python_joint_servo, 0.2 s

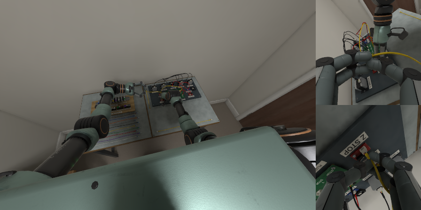R joints 15 -4 68 6 -51 -58, 619 -172 53, 54 14 -83, 44 79 42, 0, tips 0 0 143, 12 9 148, -12 1 145. L joints 42 -5 33 70 -82 -53, 605 -38 219, 0 -95 -31, -77 20 -61, 0, tips 0 5 129, 12 -3 131, -12 -3 131. Torso joints 889. Base. Camera 118 -14 812, 50 -11 -86, -22 -98 0
right.servo_j([0.265, -0.069, 1.187, 0.098, -0.883, -1.014])
right.gripper.move(0.000)
right.move_thumb(0.000, 0.000, 0.143)
right.move_index(0.012, 0.009, 0.148)
right.move_middle(-0.012, 0.001, 0.145)
left.servo_j([0.739, -0.089, 0.577, 1.213, -1.423, -0.918])
left.gripper.move(0.000)
left.move_thumb(0.000, 0.005, 0.129)
left.move_index(0.012, -0.003, 0.131)
left.move_middle(-0.012, -0.003, 0.131)
torso.move(0.889)
base.move(0.000, 0.000, 0.000)

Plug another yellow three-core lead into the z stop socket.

right.servo_j([0.265, -0.072, 1.192, 0.088, -0.897, -1.009])
right.move_thumb(0.000, 0.008, 0.139)
right.move_index(0.012, -0.008, 0.141)
right.move_middle(-0.012, -0.007, 0.141)
left.servo_j([0.737, -0.090, 0.580, 1.212, -1.423, -0.916])
left.gripper.move(0.001)
left.move_thumb(0.000, -0.009, 0.118)
left.move_index(0.012, 0.009, 0.123)
left.move_middle(-0.012, 0.009, 0.122)
